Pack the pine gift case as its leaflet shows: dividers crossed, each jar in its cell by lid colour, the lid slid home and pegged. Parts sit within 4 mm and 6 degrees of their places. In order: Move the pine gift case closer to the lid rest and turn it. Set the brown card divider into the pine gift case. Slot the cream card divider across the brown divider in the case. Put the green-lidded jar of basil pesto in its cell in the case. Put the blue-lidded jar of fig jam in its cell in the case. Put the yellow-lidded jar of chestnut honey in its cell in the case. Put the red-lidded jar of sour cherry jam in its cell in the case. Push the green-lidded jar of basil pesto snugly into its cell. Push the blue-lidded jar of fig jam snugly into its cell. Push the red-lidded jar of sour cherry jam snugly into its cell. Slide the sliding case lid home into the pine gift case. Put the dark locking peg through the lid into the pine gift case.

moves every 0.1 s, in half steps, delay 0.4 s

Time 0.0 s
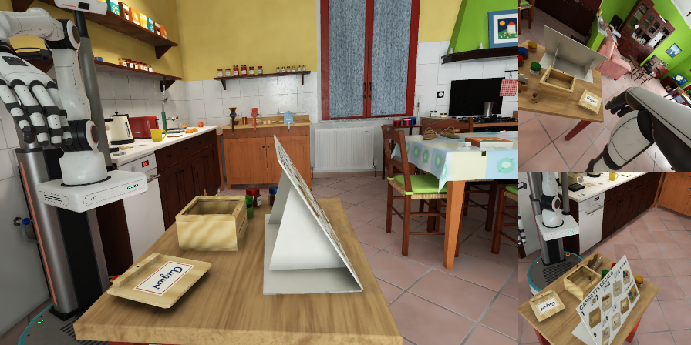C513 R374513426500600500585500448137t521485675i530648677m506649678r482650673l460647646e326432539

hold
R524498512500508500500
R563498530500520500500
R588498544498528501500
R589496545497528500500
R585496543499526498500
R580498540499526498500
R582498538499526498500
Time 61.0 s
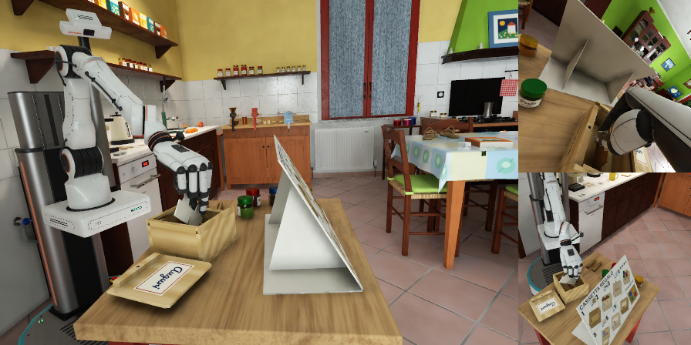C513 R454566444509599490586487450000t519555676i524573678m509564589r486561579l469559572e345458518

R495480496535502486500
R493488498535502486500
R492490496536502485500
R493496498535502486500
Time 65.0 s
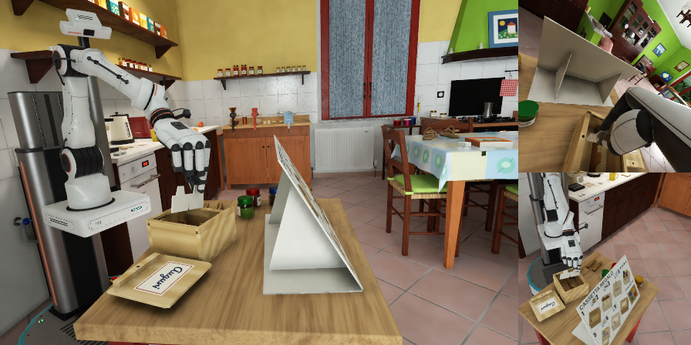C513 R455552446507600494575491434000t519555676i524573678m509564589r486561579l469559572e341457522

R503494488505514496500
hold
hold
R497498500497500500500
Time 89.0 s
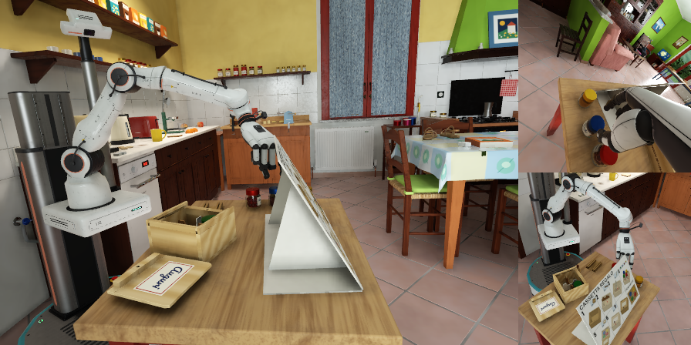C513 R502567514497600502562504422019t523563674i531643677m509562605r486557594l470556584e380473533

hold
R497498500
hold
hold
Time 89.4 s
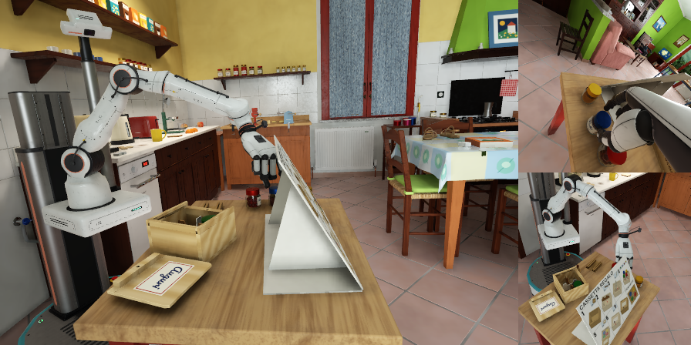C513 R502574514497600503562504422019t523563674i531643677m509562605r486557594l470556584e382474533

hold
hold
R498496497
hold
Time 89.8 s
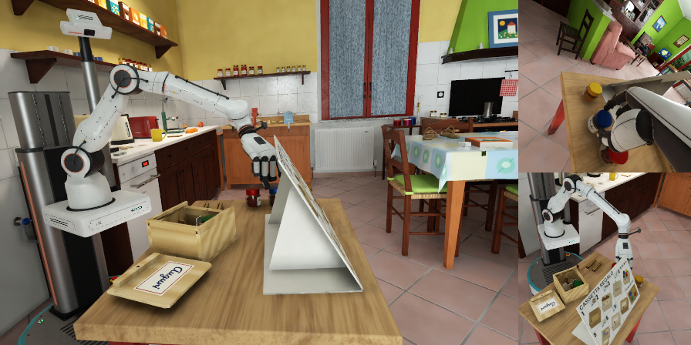C513 R502574514497600502562504422019t523563674i531643677m509562605r486557594l470556584e382474533

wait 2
Rt502510496i499494501
Ri499492502
Rt502509496i500492501
Rt502509496i500492501
Rt502511496
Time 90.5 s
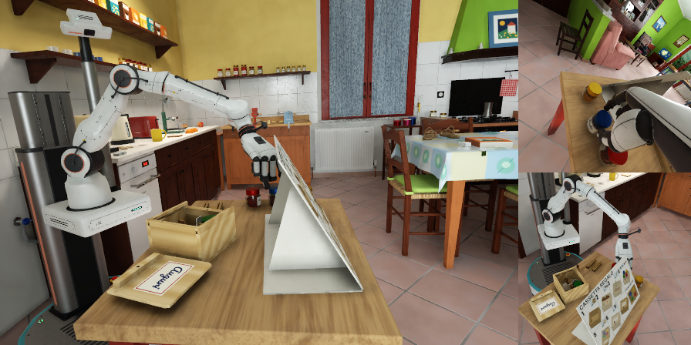C513 R502574514498600502562503422016t523565674i531642677m509562605r486557594l470556584e381474533

Rt503513495i499492502
Rt502514495
Rt502512495
Rt501510496
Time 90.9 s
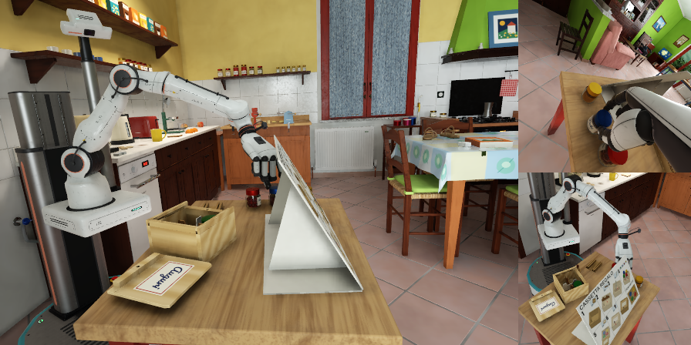C513 R502574514497600502562503422011t524569672i531640678m509562605r486557594l470556584e381474533

hold
hold
R497486500
R497470500
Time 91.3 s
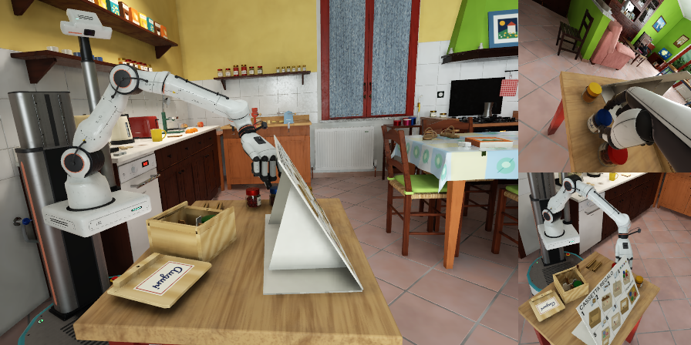C513 R502574514498600502562503422009t524572672i531642678m509562605r486557594l470556584e381474533

R495434494
R488406484
R473406461500504500500
R459424439500508500500
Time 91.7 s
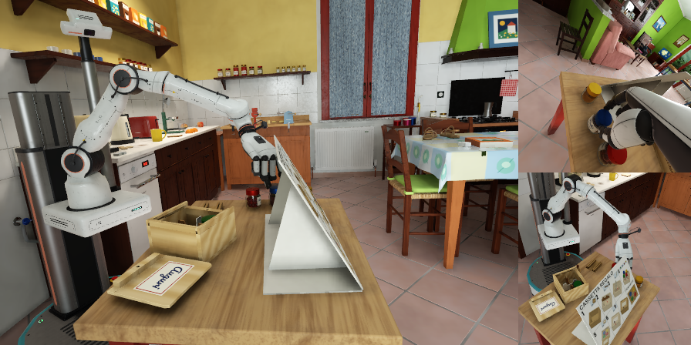C513 R502572514497600503562504422009t524571672i531642678m509562605r486557594l470556584e381473533

R449438423500508500500
R446442418500508500500
R444448417501510502500
R444450417498510501500
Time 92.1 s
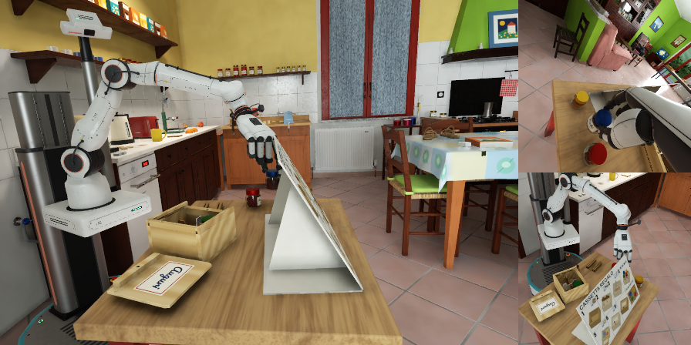C513 R497554506498600503560503420009t524571672i531642678m509562605r486557594l470556584e373468531

R443456415498508501500
R443462415498508501500
R442470411498510501500
R438478409498510501500
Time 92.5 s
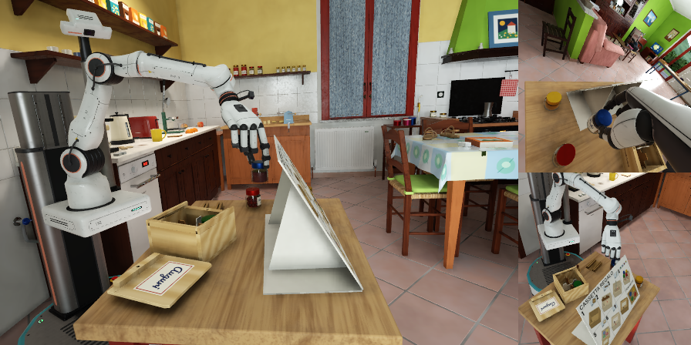C513 R486543488498600503554504416009t524571672i531642678m509562605r486557594l470556584e363463526

R437490407498510501500
R440496410497510500500
R440508410497510500500
R438512409497510500500
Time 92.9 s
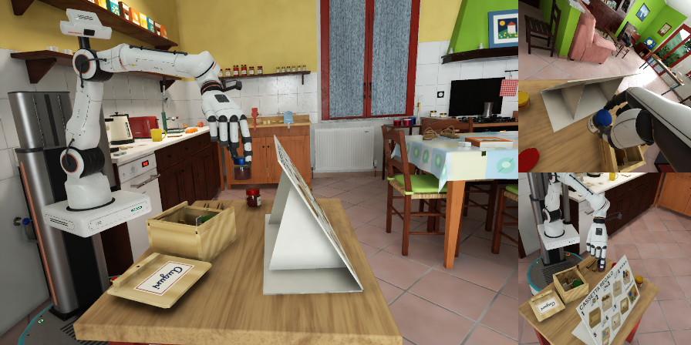C513 R474537468498600504549504413009t524571672i531642678m509562605r486557594l470556584e356461523

R440518410498510501500
R442520416498510501500
R451534429497510500500
R465542451
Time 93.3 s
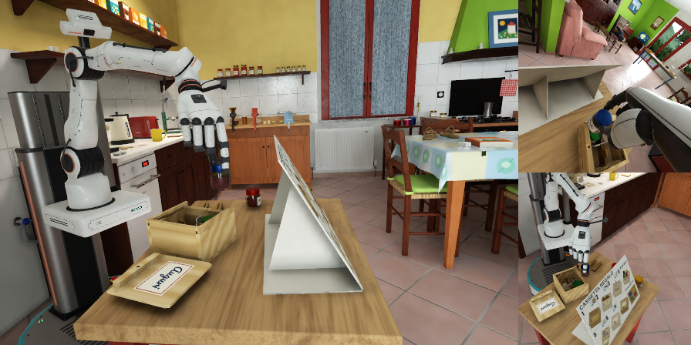C513 R461539448498600504543504410009t524571672i531642678m509562605r486557594l470556584e352460520

R481530474
hold
R498496501497502500500
R500496503
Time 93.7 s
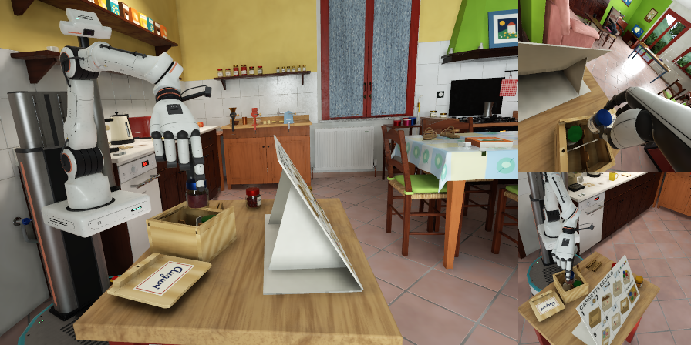C513 R451546433498600504537504407009t524571672i531642678m509562605r486557594l470556584e351460516

hold
hold
R498496501
hold
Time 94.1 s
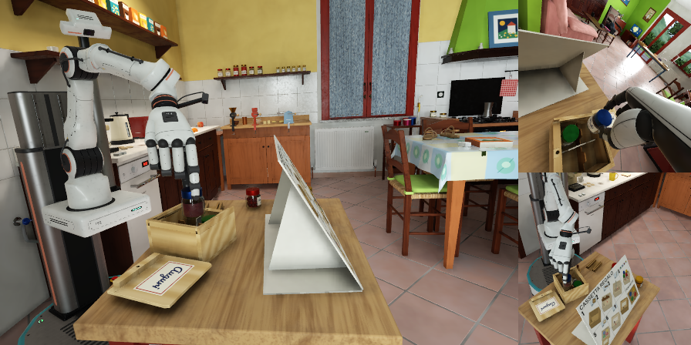C513 R451547432498600503536504407009t524571672i531642678m509562605r486557594l470556584e351460516

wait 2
R494508509496500495500
R491518514494502492500
R493524510
R497526502
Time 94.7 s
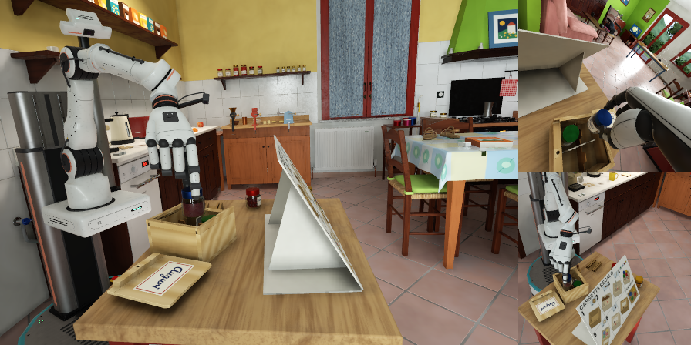C513 R451547432498600503536503407009t524571672i531642678m509562605r486557594l470556584e351460516

R497522500
R498512497
R496508495
R495508494
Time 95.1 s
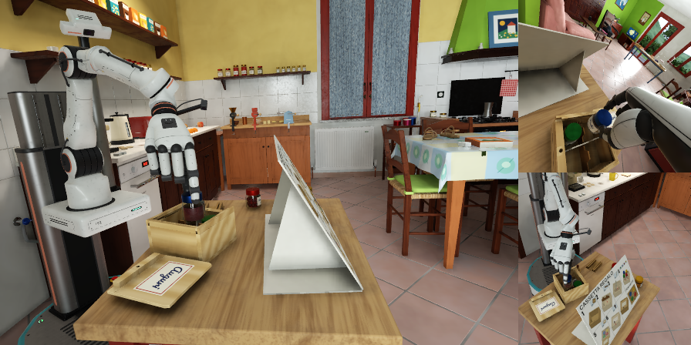C513 R450553434502600501535500406009t524571672i531642678m509562605r486557594l470556584e350459517

R495510496
R497512500499500498500
R496516505492502496500
R494520509486502495500
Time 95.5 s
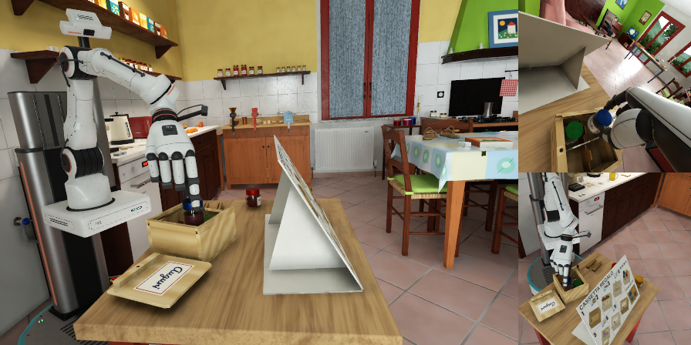C513 R450556433501600501535500406009t524571672i531642678m509562605r486557594l470556584e351460516

R494522515484500495500
R495522514485498494500
R497512510
R498502504496500498500
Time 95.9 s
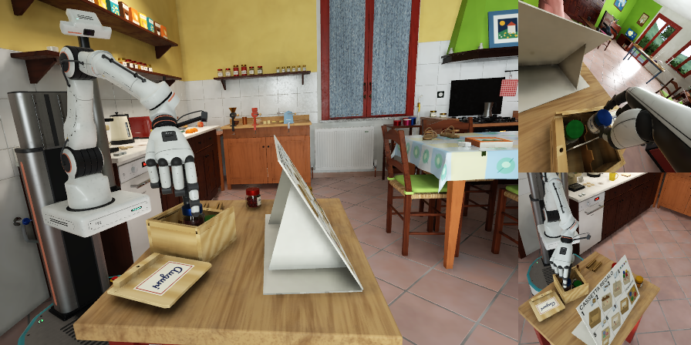C513 R449560433503600496535495406009t524571672i531642678m509562605r486557594l470556584e350460517

hold
hold
R499504498
R499512498
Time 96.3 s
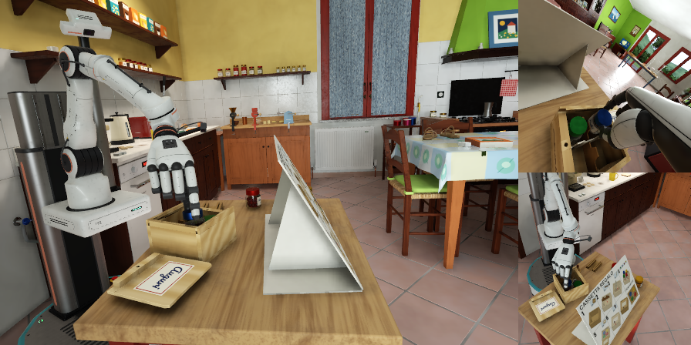C513 R449563434506599489535487407009t524571672i531642678m509562605r486557594l470556584e349459519

R497520500
R498522501
R497526502
R498524501
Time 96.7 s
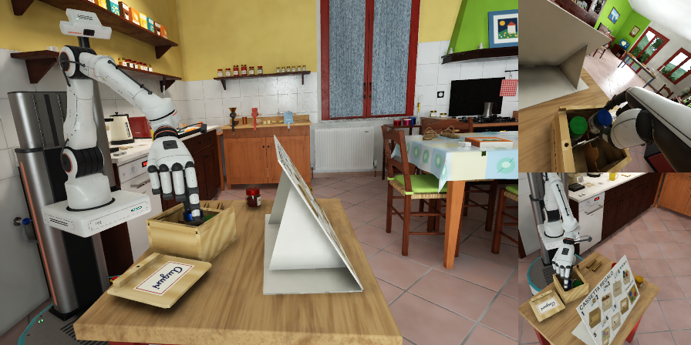C513 R449565434506599489535488407009t524571672i531642678m509562605r486557594l470556584e350459518

R498518501
R498512501
R497506500
hold
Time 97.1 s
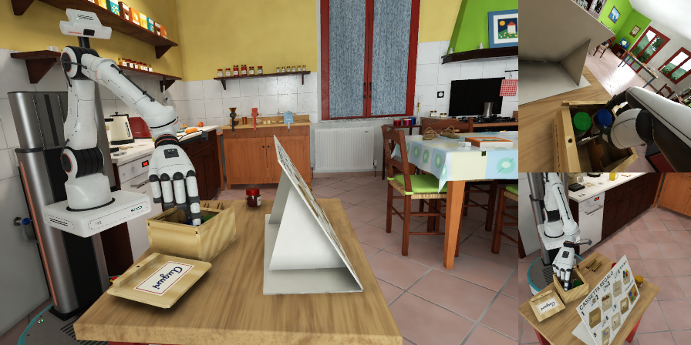C513 R449571434506599489535488407009t524571672i531642678m509562605r486557594l470556584e352460517

hold
hold
Rt498481506i500499500
Rt499481506i500499500
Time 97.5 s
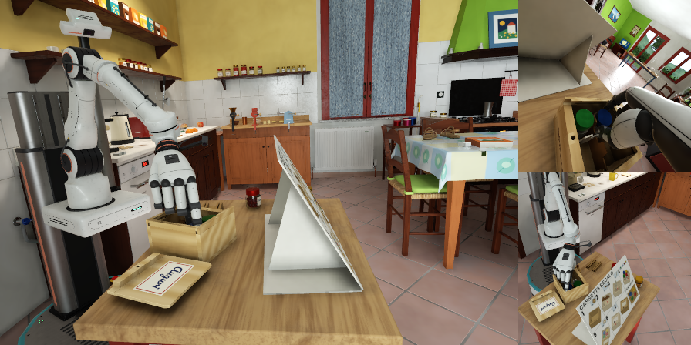C513 R449573434506599489535487407009t524571672i531642678m509562605r486557594l470556584e353460516

Rt499481506i500501500
R498500501t498490503i500501500
Rt497494501
R497500502t495499500
Rt494502499
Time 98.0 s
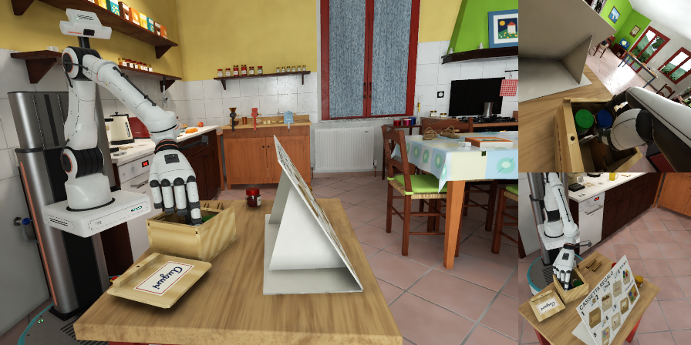C513 R449573434506599489535487407024t523556677i531641678m509562605r486557594l470556584e353460516

Rt493504498
hold
Rt496502499
Rt500503499
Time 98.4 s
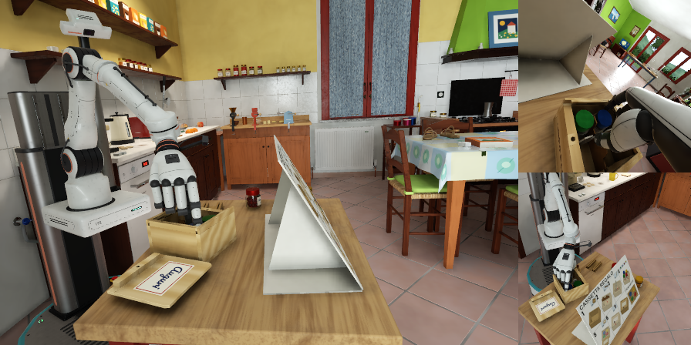C513 R449573434506599489535487407029t522553678i531643678m509562605r486557594l470556584e353460516

Rt501503499
Rt501503499
R496494501t502501500
R496490501t502497501
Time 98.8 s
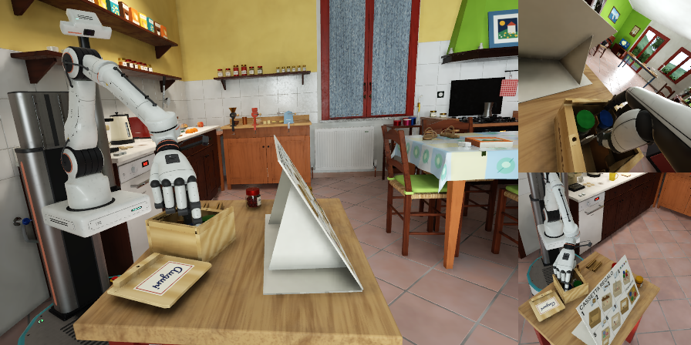C513 R449573434506599489535487407025t518557677i531643677m509562605r486557594l470556584e353460516

R497486502
R498482501t501496501
R500478500t500498501
R498476501
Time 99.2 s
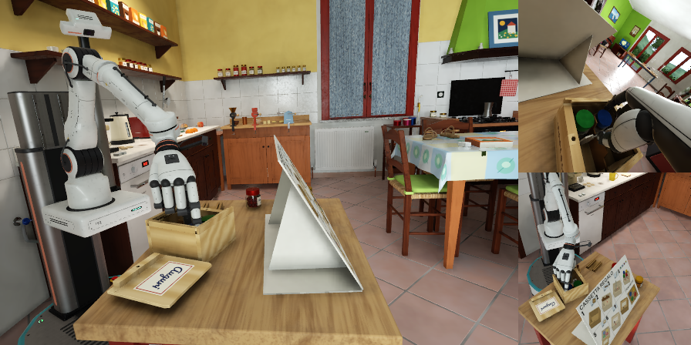C513 R449572434506599489535487407022t520559676i531643678m509562605r486557594l470556584e352460517

R498466501t500503499
R497452500t500502499
R497434500
R500424500t500501499
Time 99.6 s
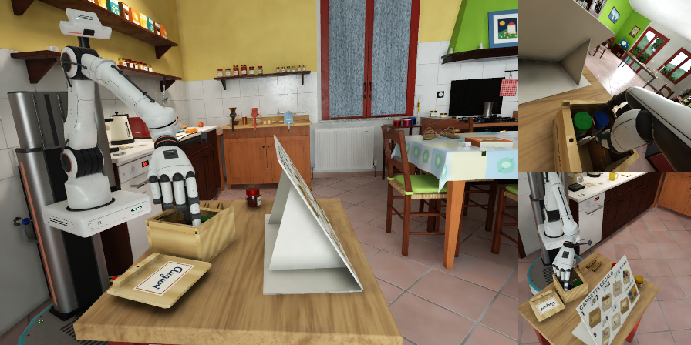C513 R449569434506599489535487407026t521555678i531642678m509562605r486557594l470556584e351460518

R500446500t501502499
Rt501502499
Rt501503499
Rt501503499
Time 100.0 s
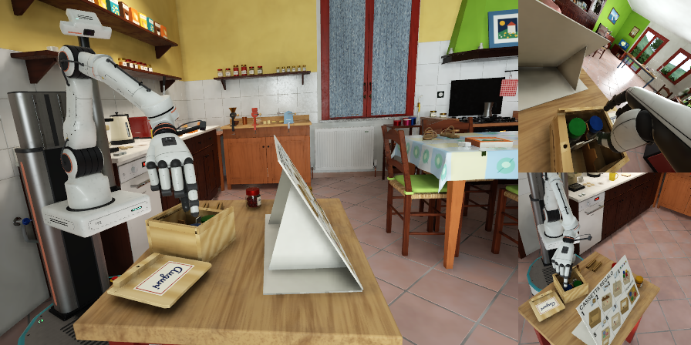C513 R449557434507599488535487407024t521557677i531642678m509562605r486557594l470556584e346458521

hold
Rt500502499
hold
R497500500
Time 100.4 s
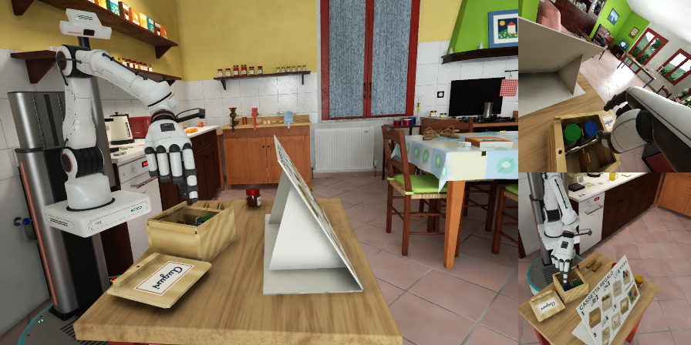C513 R449553434506599489535487407020t522561675i531642678m509562605r486557594l470556584e346458521

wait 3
B504498505
B516494518
B531490535
B542486548
B546485553
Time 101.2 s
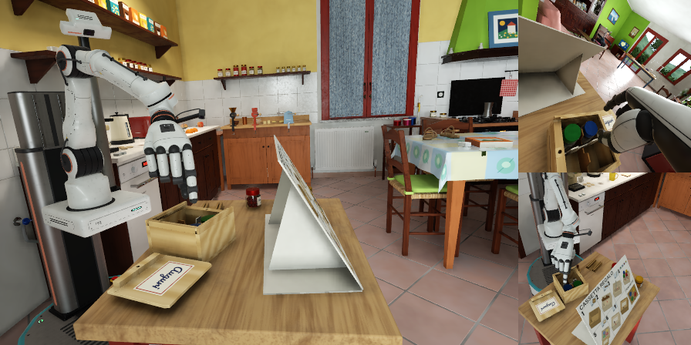C513 R449553435507599489535487407018t523563674i531642678m509562605r486557594l470556584e346458521

B542486549
B530490535
B514495518
hold
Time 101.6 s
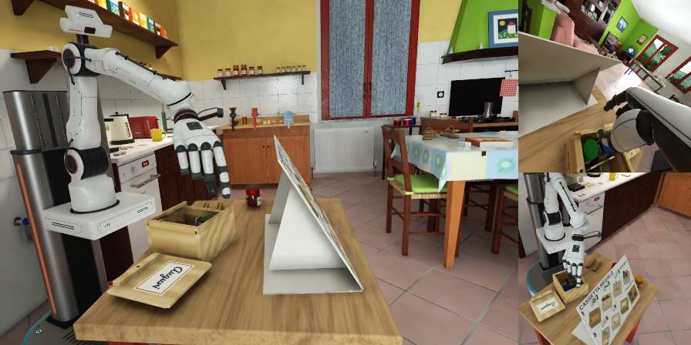C513 R473553440508599490547487413018t523563674i531642678m509562605r486557594l470556584e359458512

hold
hold
hold
hold
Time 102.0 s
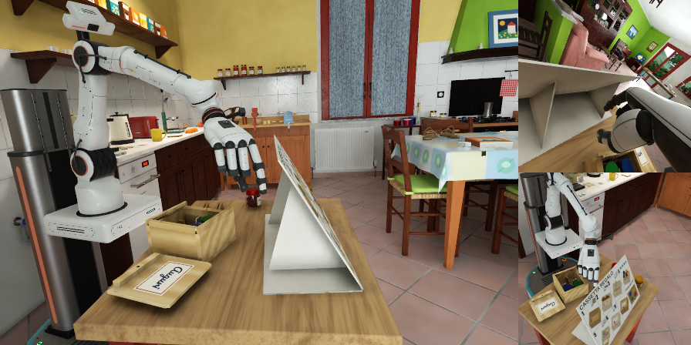C513 R485553444508599490553487416018t523563674i531642678m509562605r486557594l470556584e366458509

hold
R496484531501504502500
R493472563501508502500
R491482587502510503500
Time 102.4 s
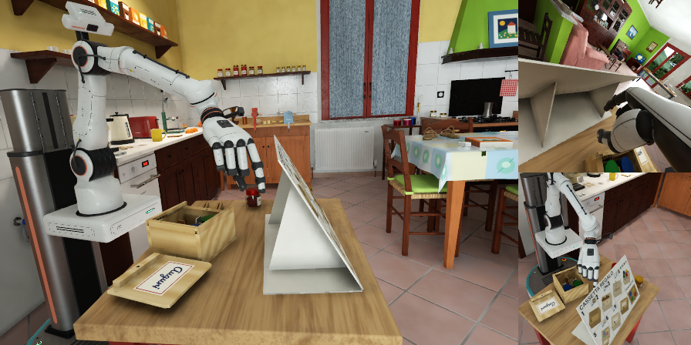C513 R485553444508599490553487416018t523563674i531642678m509562605r486557594l470556584e367458509

R490504596505512504500
R494516602505514504500
R500516600505514504500
R510518600506512505500
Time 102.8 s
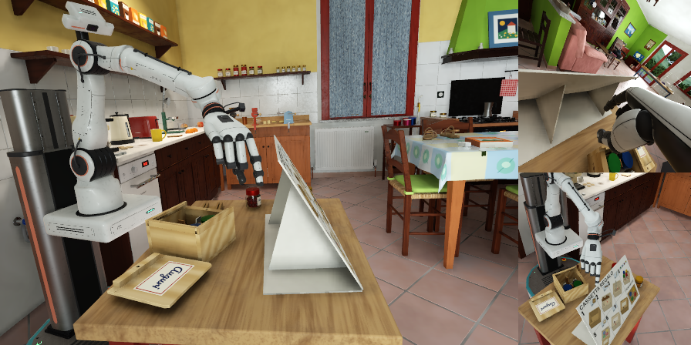C513 R484550455507599491549488413018t523563674i531642678m509562605r486557594l470556584e364457512

R521518597506508505500
R532518596
R543518593
R552518586
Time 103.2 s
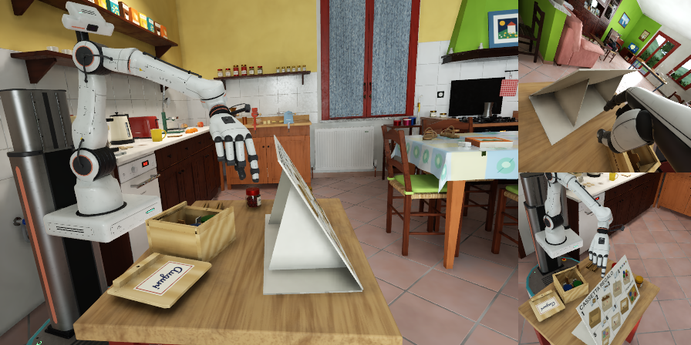C513 R484554477504600493540492409018t523563674i531642678m509562605r486557594l470556584e366457515

R563518580
R571514571500498500500
R578510564
R581504544506508501500
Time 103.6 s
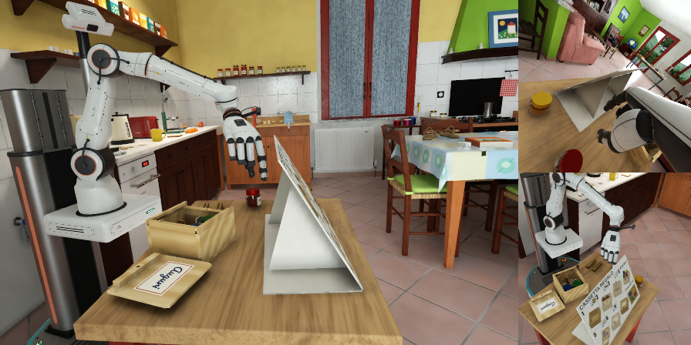C513 R492558497503600494538493408018t523563674i531642678m509562605r486557594l470556584e377461519

R582496526508518501500
R577492512511522502500
R564492499510522503500
R557490489508520501500
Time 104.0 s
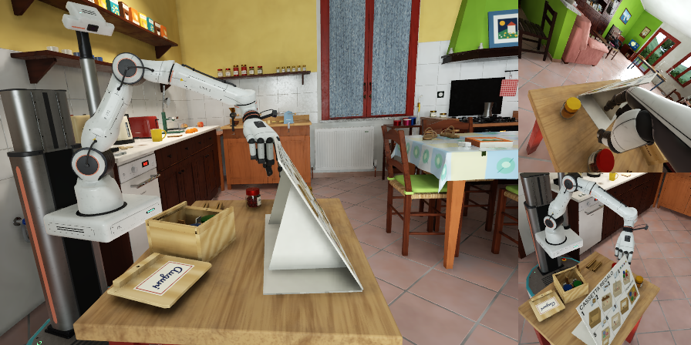C513 R509560510501600494536494407018t523563674i531642678m509562605r486557594l470556584e393469525

R553502490507516500500
R546518491506512501500
R531522494
R512510496
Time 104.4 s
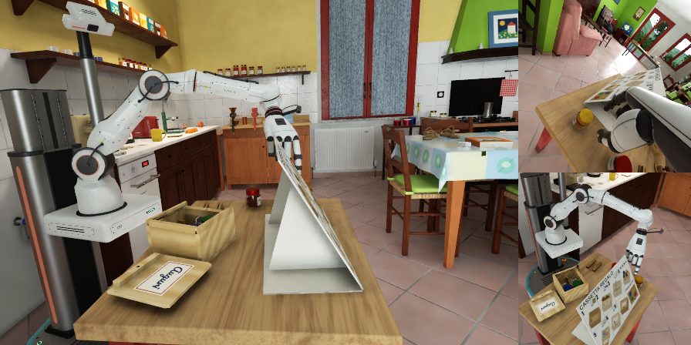C513 R524559512498600501520501402018t523563674i531642678m509562605r486557594l470556584e412485527

hold
hold
R499502498
R500520500500500497500
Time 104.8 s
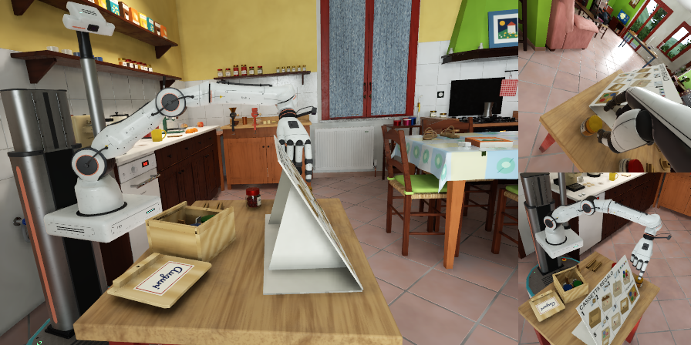C513 R531563512497600503515504401018t523563674i531642678m509562605r486557594l470556584e420496527

R498538501
R498542501500500497500
R498536501
R497526500
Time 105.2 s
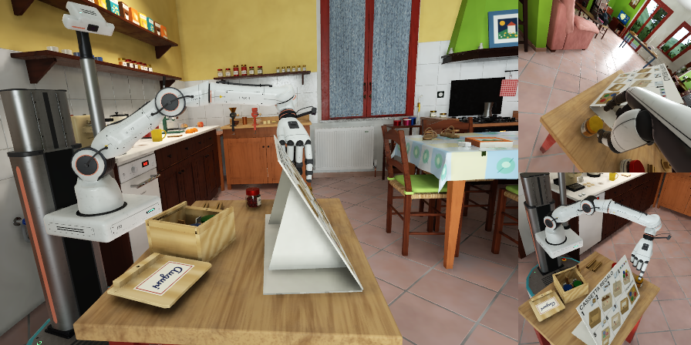C513 R531564511498600503515503401018t523563674i531642678m509562605r486557594l470556584e420495526

R497518500
R497508500
R499502498
hold
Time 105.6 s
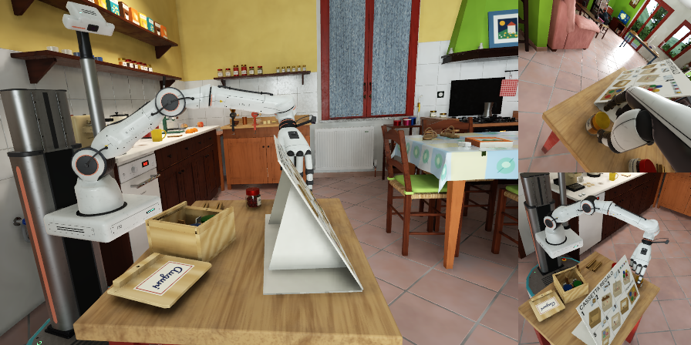C513 R531573512499600503515503401018t523563674i531642678m509562605r486557594l470556584e420496527

hold
Rt503511495i499497500
Ri499492502
Rt502510496i499492502
Rt502513495i500492502
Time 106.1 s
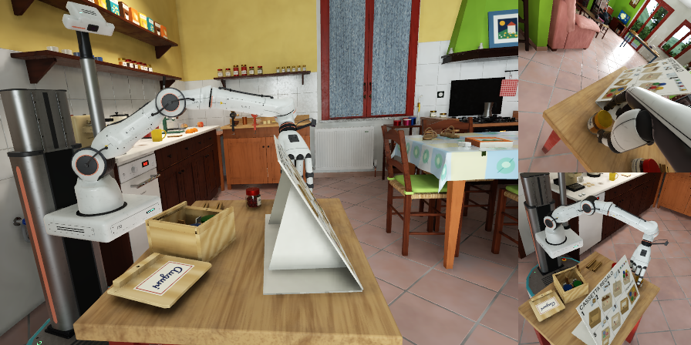C513 R532574512499600503515503401018t523563674i531642678m509562605r486557594l470556584e420496527

Rt502514494
hold
Rt503514494
hold
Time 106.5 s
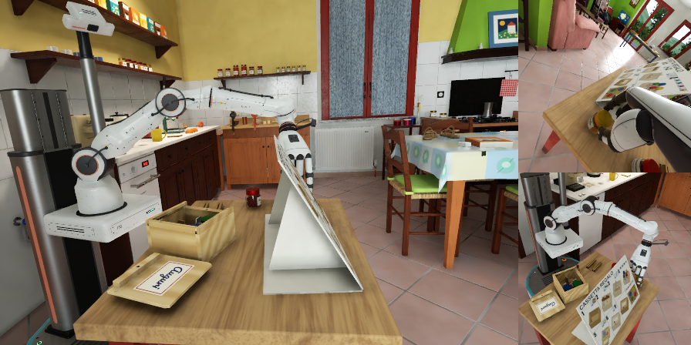C513 R532574512499600503515503401011t524569672i531640678m509562605r486557594l470556584e420496527

hold
R496486498
R496472498
R490450500500504500500
R483436500500512500500
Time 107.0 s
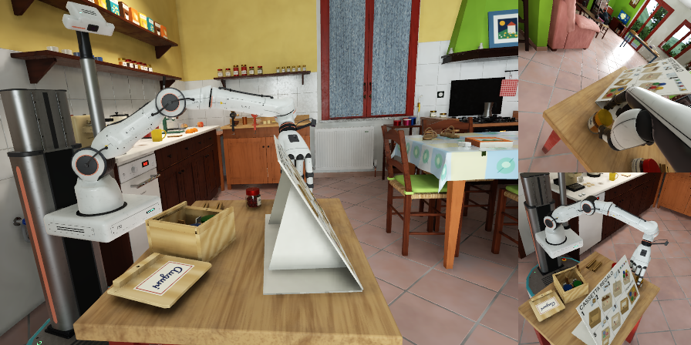C513 R532574512499600503515503401009t525572671i532643678m509562605r486557594l470556584e420496527

R478446501500522500500
R478464501500532500500
R477474502498536501500
R472470503498536501500
